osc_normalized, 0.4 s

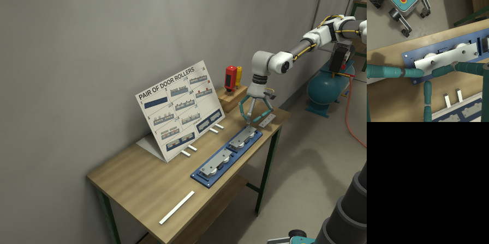R 414 -279 51, 7 25 -97, 96 26 13, 18, tips 0 -16 168, 13 8 168, -13 7 167. Base. Camera 490 732 801, 17 -78 -60, -98 -21 -1

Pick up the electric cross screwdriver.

[-0.001, 0.000, 0.087, 0.000, 0.000, 0.000, 0.80, 0.000, 0.000, 0.000, 0.000, 0.000, 0.000, 0.000, 0.000, 0.000, 0.000, 0.000, 0.000]
